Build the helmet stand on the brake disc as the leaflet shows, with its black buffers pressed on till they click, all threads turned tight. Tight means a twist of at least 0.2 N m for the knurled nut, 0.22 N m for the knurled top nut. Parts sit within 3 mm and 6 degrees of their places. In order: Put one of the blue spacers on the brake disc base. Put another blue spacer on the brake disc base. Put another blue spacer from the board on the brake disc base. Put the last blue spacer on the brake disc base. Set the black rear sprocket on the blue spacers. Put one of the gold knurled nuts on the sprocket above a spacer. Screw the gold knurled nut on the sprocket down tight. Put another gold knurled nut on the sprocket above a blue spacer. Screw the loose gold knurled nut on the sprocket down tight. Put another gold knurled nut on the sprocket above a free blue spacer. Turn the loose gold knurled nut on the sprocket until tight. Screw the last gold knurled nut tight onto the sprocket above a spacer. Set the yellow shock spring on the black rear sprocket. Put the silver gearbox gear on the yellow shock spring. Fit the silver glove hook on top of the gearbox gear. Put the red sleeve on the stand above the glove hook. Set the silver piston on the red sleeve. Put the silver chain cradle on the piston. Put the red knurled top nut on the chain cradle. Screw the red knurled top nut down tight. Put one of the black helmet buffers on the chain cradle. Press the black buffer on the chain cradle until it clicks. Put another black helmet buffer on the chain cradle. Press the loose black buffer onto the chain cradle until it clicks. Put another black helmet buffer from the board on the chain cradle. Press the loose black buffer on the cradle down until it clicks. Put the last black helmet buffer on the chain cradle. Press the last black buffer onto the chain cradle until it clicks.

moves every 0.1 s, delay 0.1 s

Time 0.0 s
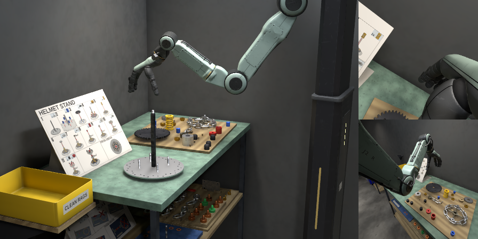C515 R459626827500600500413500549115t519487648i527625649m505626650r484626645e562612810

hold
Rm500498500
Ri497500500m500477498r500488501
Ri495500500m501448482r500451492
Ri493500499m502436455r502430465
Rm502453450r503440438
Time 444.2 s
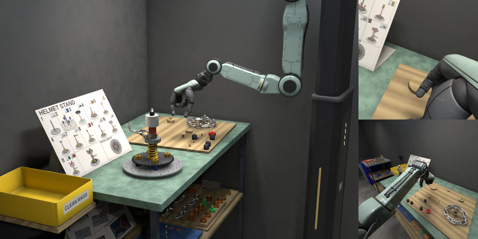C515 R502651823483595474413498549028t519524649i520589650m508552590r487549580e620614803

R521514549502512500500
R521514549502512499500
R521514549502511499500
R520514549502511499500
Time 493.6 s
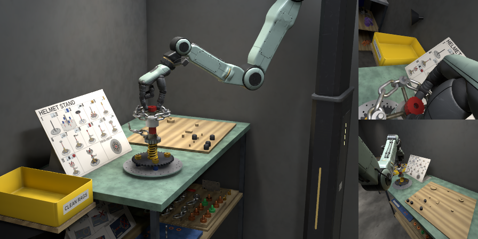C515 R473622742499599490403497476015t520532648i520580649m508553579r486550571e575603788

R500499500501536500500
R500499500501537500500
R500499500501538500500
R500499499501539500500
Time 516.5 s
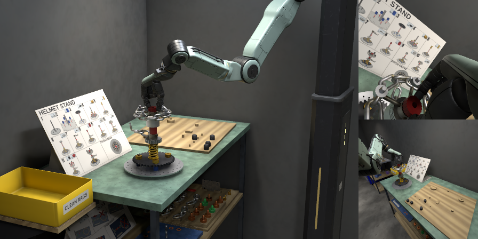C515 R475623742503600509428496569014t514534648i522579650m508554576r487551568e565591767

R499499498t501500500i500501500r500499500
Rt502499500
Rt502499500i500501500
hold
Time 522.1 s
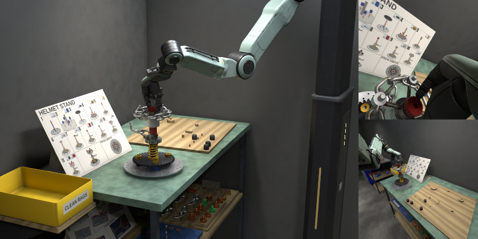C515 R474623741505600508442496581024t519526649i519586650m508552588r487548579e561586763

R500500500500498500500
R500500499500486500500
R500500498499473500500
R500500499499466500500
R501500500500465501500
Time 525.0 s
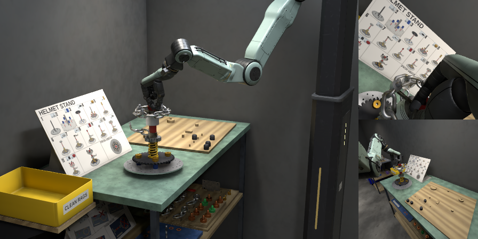C515 R475622739502600508419497558000t516539649i524552645m508552589r487548579e567593768

R499502507500513499500t504516497i499505502m500500499r500500499
Rt505529491i501493496m500500496r500500497
Rt507541483i504484489r500500496
Ri503484490m500500496r500500496
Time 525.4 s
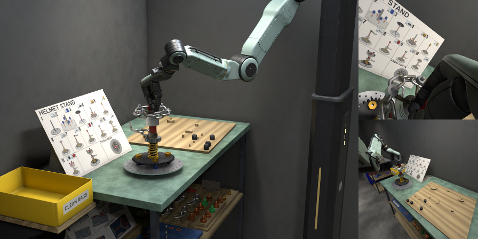C515 R474622739504600508431497572000t516540649i525549644m508552588r487548578e563589765

R499500502500500500500t507529488i502491494m500500496r500500497
R500500502t507518494i501499499m500500496r500500497
Rt507509498i500507503m500500496r500500497
Rt506502500i499515506m500500496r500501497
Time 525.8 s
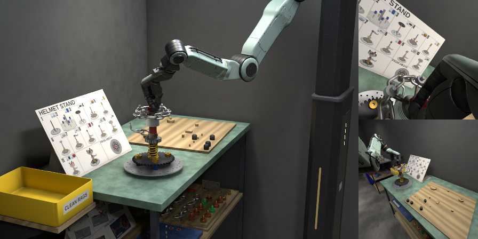C515 R475622738504600508431497572000t512545647i525547643m508553583r487548574e563589764

Rt506500500i499516506m500500496r500501497
Rt506502500i499513506m500501498r500501498
R497501511t508517495i501501501m500500501r500501500
R495502517501503500500t509530488i503490494m500500501r500501500
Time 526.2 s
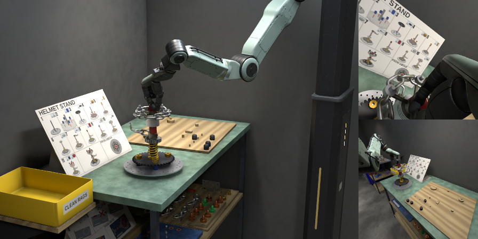C515 R475622738504600508431497572000t512543647i526548643m508553578r487549570e564589764

R495503518t510534486i503487492m500500499r500501499
Rm500501498r500501498
Rm500501498r500501498
Rm500501498
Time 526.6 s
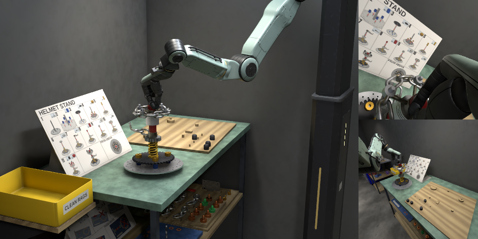C515 R474622741504600508432497573000t511546647i526546642m508553578r487551569e563589766

Rt512533486i503488493r500501499
Rt511527489i501494496m500500501r500500501
Rt509507497i498513504m500499506r500498505
Rt509487501i495533507m500499510r500497509
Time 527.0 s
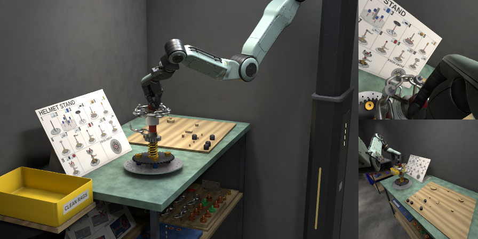C515 R474622741504600508432497574000t511546647i526545642m508554576r487552568e563589766

Rt508481502i494539508m500500507r500499507
Ri493546509m500500507r500499507
Ri492550510m500499505
Ri492552507
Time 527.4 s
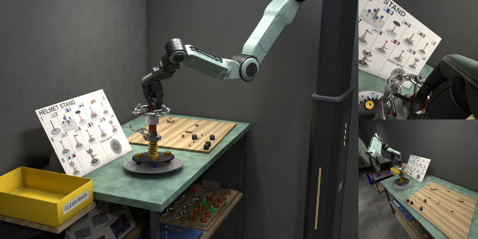C515 R475621741504600508432496573005t519530648i524556641m508553586r487549577e563589766

Rt501493501i492554506
Rt502489502i492554505
Rt502484503i492553504
Rt503480503i493554503
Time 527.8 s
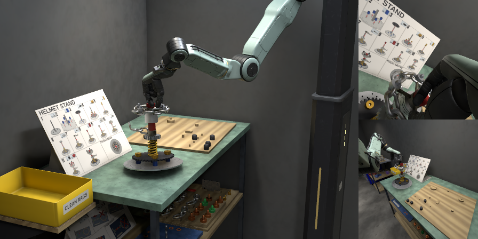C515 R475620741503600509432496573001t518539646i523566644m508552590r487548580e563589765

Rt503477503i492555503
Rt503475503
Rt504472503
Rt505468504
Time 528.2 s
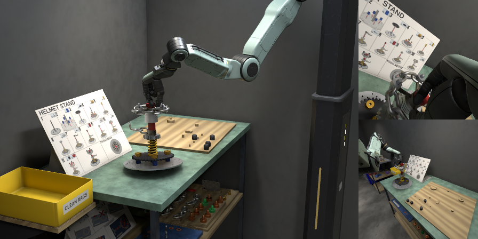C515 R476620741503600509432496573001t517541645i522569647m508552590r487548580e563589765

Rt506468503
Rt508469503
Rt509470503
hold
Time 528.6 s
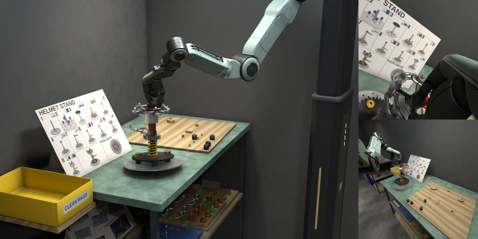C515 R476620741503600508432496573005t517535646i523565646m508552590r487548580e563589765

Rt510472502
Rt510473502
Rt511474502
hold
Rt512475502i492560502
Rt512476502
hold
Rt513477502
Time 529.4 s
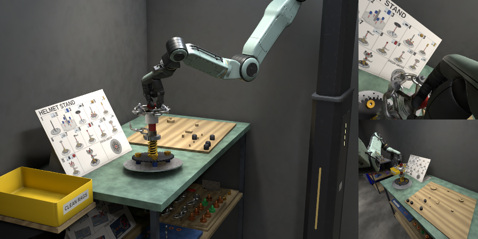C515 R475620741504600508431497572006t519532647i523562645m508552590r487548580e563589766

hold
Rt514478502
hold
hold
Rt515479502
hold
Rt515480502
hold
Rt516480502
Rt516481502
hold
hold
Rt516482503i491560502
hold
Rt516482502
hold
hold
Rt516482502
hold
hold
Rt516481502
hold
hold
hold
Rt515481502
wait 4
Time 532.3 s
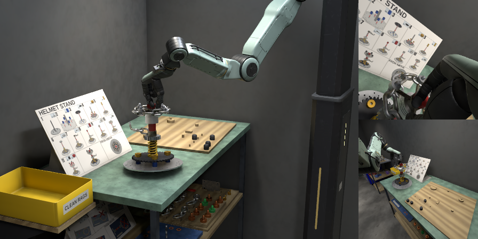C515 R475620741504600507431497572005t521533647i523562645m508552590r487548580e563589766

hold
hold
hold
hold
hold
hold
hold
hold
hold
Rt514481502
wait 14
Rt513481502
hold
hold
hold
hold
Rt512481502
hold
hold
hold
hold
hold
hold
Rt511481502
hold
hold
hold
hold
hold
Rt510481502
hold
hold
hold
hold
hold
hold
hold
Rt509482502
hold
hold
hold
hold
hold
Rt509483503
hold
hold
Rt508483502
hold
hold
hold
hold
hold
hold
hold
hold
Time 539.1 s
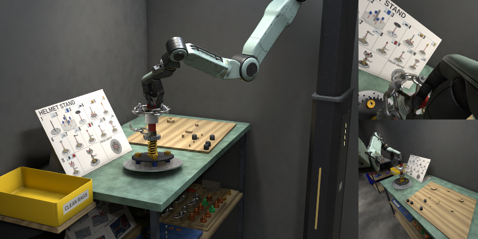C515 R475620741504600508431497573005t520534647i523563646m508552590r487548580e563589766

hold
Rt508483502
Rt507483502
Rt507484503
hold
hold
hold
hold
hold
hold
Rt507483502
hold
Rt506483502
hold
hold
hold
hold
hold
hold
hold
hold
hold
Ri492559501
hold
hold
hold
hold
hold
hold
hold
Rt505483502
hold
hold
hold
hold
hold
Rt505484503
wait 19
Rt504483502
hold
hold
hold
hold
